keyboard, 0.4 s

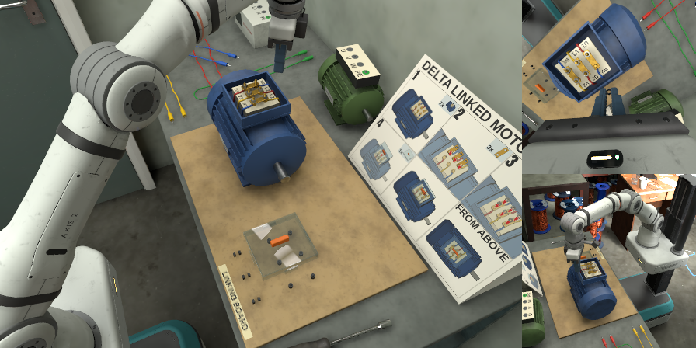R 16 489 686, -10 99 2, 15 -1 99, 9. Base. Camera 754, -4 78 62, 100 5 0

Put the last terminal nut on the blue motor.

> a42 r5 s11 q34 x9
